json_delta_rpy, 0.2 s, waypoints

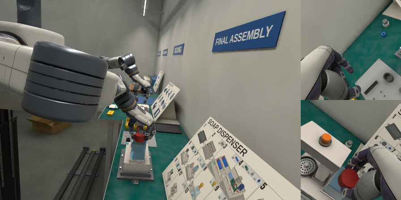R 474 -54 156, -2 14 -99, 99 14 0, 32, tips 15 23 124, 24 70 125, 6 70 125, -10 40 63, -21 39 57. L 473 243 228, 0 0 -100, -97 25 0, 16, tips 15 -25 124, 15 -69 125, 7 -43 75, -10 -40 67, -21 -39 60. Base. Camera 441 -680 447, 9 97 -22, 99 -6 12

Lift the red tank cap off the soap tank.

{"right": {"position": {"x": 0.0, "y": 0.0, "z": 6.0}, "grip": 0.19, "thumb": {"thumb_x": 1.8, "thumb_y": 22.2, "thumb_z": -5.8}, "index": {"index_x": -2.2, "index_y": -11.9, "index_z": -2.9}, "middle": {"middle_x": 0.2, "middle_y": -11.9, "middle_z": -3.9}, "ring": {"ring_x": 0.0, "ring_y": 0.1, "ring_z": -2.1}, "little": {"little_x": 1.0, "little_y": 1.0, "little_z": -2.0}}, "left": {"grip": 0.17, "thumb": {"thumb_x": -0.3, "thumb_y": 0.6, "thumb_z": 0.3}, "index": {"index_x": -0.6, "index_y": 0.2, "index_z": 0.2}, "middle": {"middle_x": 0.0, "middle_y": 0.0, "middle_z": 0.1}, "ring": {"ring_x": 0.0, "ring_y": 0.0, "ring_z": 0.1}, "little": {"little_x": -0.2, "little_y": 0.0, "little_z": -0.3}}, "base": {"forward": 0.0, "left": 0.1, "turn_left": 0.0}}
